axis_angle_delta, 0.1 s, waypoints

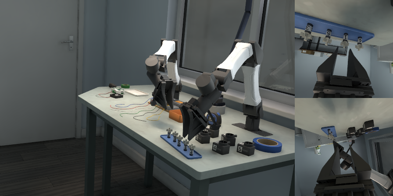R 445 143 103, 0 86 -50, -100 1 1, 32. L 539 392 60, 69 -9 -71, 13 99 1, 32. Camera 1367 1314 466, -55 -80 -22, -83 55 7

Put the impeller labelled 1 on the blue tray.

right position: 0.0 0.0 0.0; rotation: -0.25 -0.17 0.95 0.4; gripper: 3.2
left position: -1.0 -0.1 1.8; rotation: 0.13 -0.99 0.00 0.7
